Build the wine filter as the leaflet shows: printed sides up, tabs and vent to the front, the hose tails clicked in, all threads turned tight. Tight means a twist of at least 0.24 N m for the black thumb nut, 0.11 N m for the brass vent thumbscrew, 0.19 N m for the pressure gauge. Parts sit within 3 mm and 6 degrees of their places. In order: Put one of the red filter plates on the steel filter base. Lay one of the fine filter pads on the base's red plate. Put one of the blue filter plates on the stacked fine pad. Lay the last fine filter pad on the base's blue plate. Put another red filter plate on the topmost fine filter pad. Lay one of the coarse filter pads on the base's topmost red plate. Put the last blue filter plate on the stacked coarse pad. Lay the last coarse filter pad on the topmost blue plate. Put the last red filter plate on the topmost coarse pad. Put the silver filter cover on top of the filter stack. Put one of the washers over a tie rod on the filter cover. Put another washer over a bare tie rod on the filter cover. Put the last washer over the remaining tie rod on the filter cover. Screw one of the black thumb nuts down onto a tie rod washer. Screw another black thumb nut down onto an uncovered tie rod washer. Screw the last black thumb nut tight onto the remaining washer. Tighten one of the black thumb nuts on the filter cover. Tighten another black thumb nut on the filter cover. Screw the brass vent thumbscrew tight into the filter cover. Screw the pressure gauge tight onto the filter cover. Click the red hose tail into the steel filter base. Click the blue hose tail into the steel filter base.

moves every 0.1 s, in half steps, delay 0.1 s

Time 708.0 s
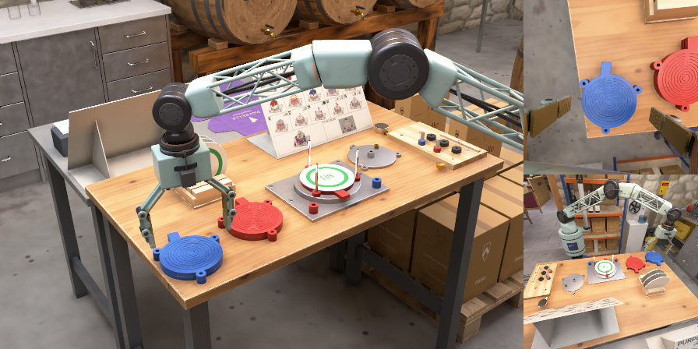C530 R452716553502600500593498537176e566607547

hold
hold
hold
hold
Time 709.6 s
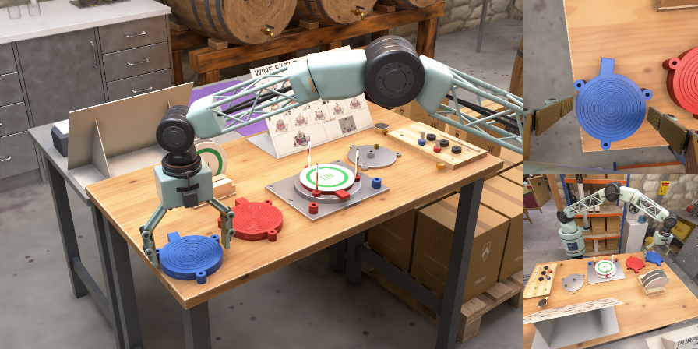C530 R452729554501600500593500537163e564611547

hold
hold
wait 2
R507476505500504500500
R517450513500510500500
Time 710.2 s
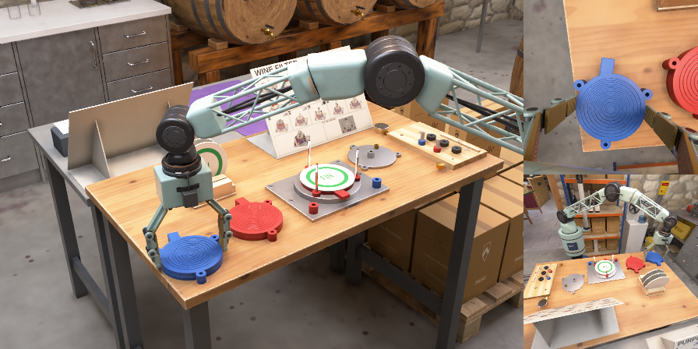C530 R452729554501600500593499537155e564611547

R536438535499532503500
R556452553500556500500
R569458564499564498500
R573460567499566498500
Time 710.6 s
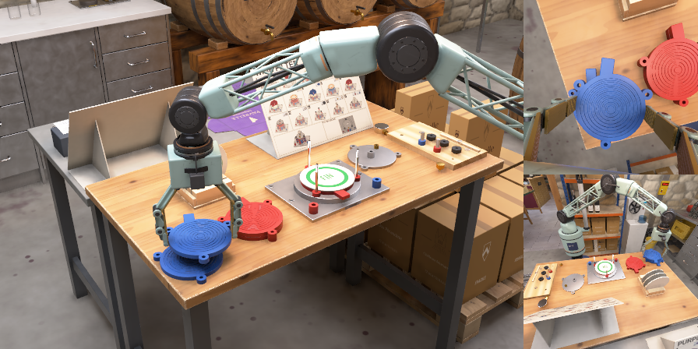C530 R459718561499600500599501513155e572597551

R575460570500566496500
R575462570500568496500
R574462568500568496500
R574460568500566496500
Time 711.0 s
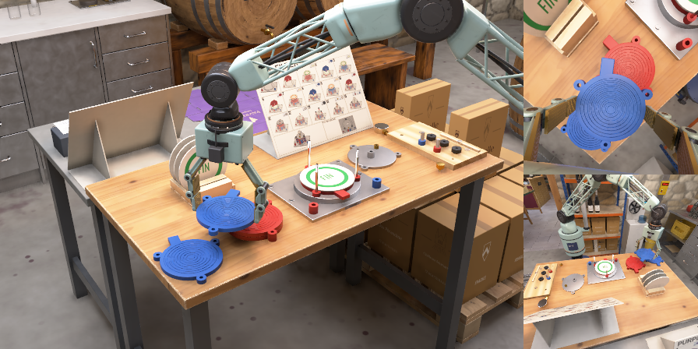C530 R476710576498600500592501460155e585580559

R575460570500566496500
R576462569500568496500
R575464570501568495500
R573466571501566495500
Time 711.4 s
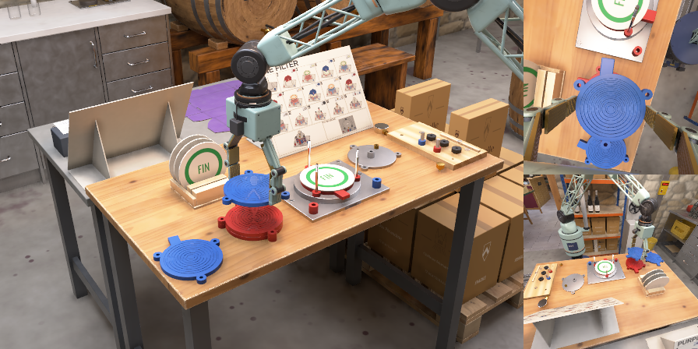C530 R493702591498600499559500419155e598566566

R576470572500568496500
R578478573501570497500
R577488574501570497500
R576494572500568496500
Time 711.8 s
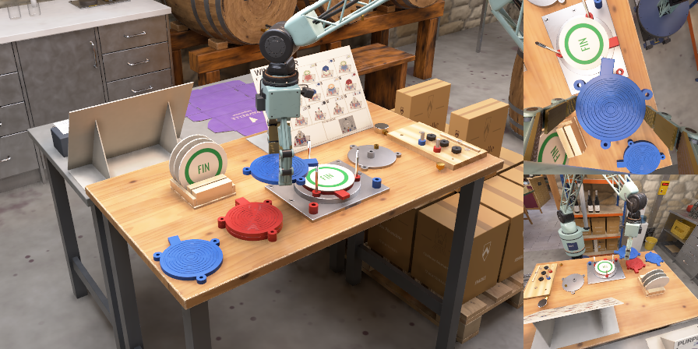C530 R512696609498600499501499400155e613555575

R577498574501570495500
R578498575502570496500
R577498574501570497500
R577498571501568497500
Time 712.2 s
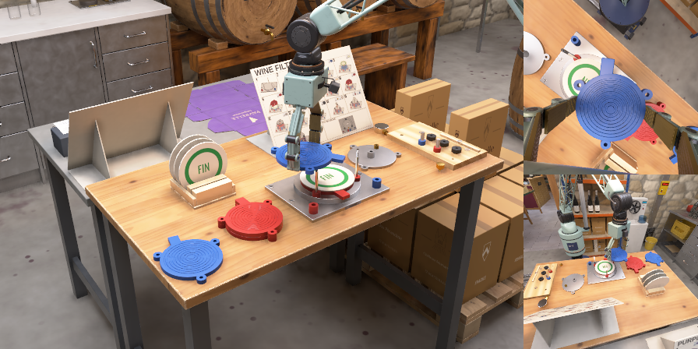C530 R527696623499600500454499411155e621551580

R565498562501558497500
R550498547502546496500
R527498526502524496500
R508498507502506496500
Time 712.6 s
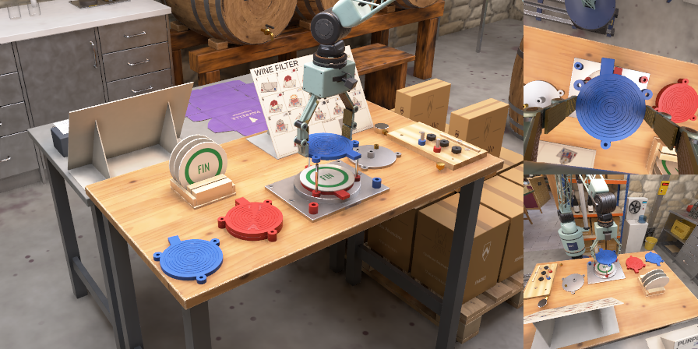C530 R542696636499600499419498441155e629548587

hold
hold
hold
hold
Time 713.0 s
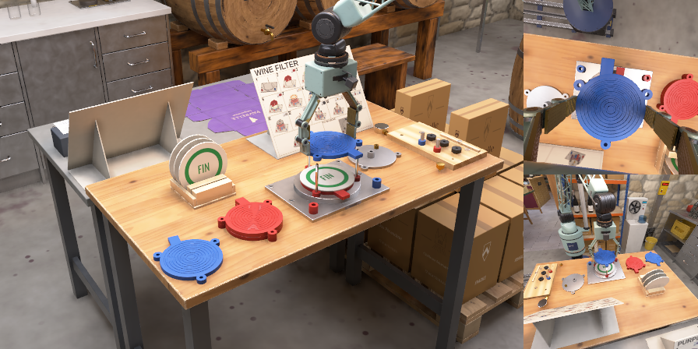C530 R543695637500600500418500443155e629548586

hold
R500512500
R502524499
R502528499
R500522500
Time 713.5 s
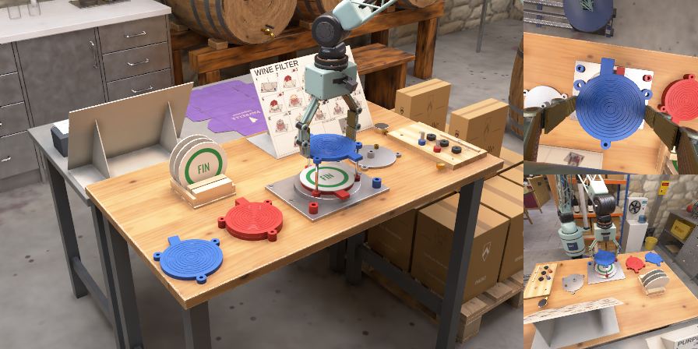C530 R543698637500600500418500443155e628549587

R500530500
R500544500
R500558500
R500566500
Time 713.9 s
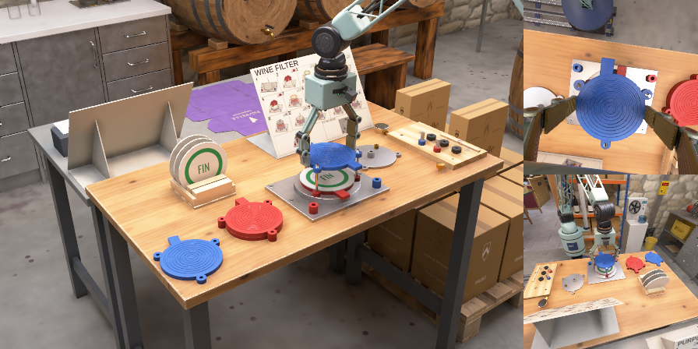C530 R543706637500600500418500443155e625552589

R500554500
R500534500
R502520499
R500518500
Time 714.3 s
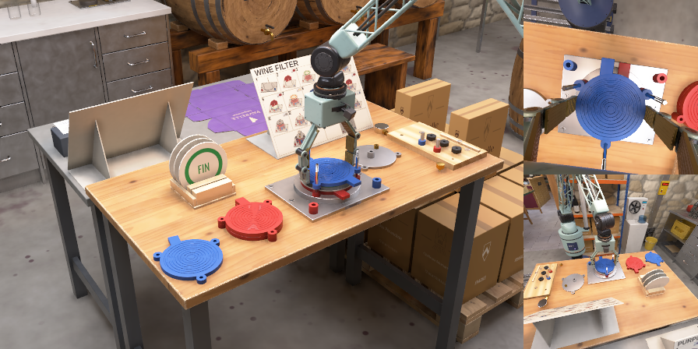C530 R543718637500600500418500443155e620556592

R500510500
hold
hold
R500504500500500500521
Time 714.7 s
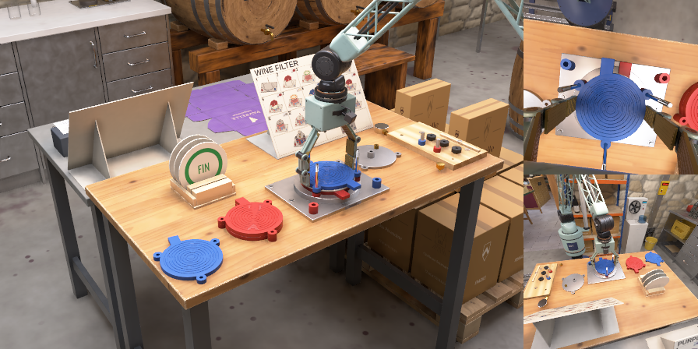C530 R543720637500600500418500443155e619557593

hold
hold
hold
hold
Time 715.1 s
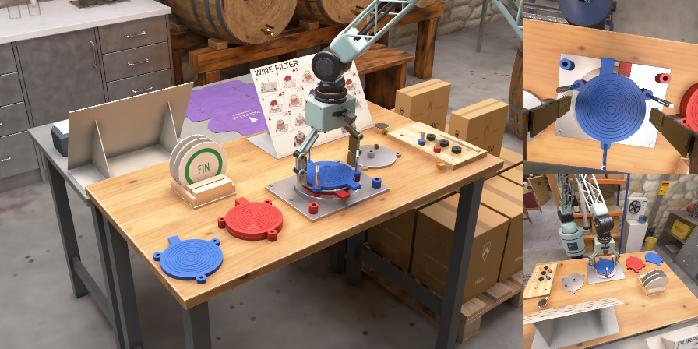C530 R543721637500600500418500443176e619557593

hold
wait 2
R500466500
R500430500
R502406499
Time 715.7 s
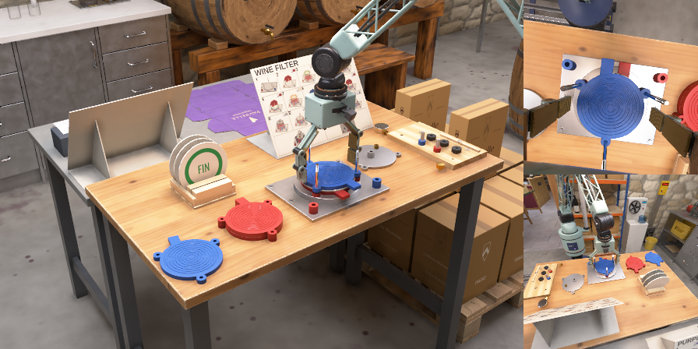C530 R543716637500600500418500443176e620556592

R497408499
R485422497503500501500
R467446494509500504500
R438474489520500511500
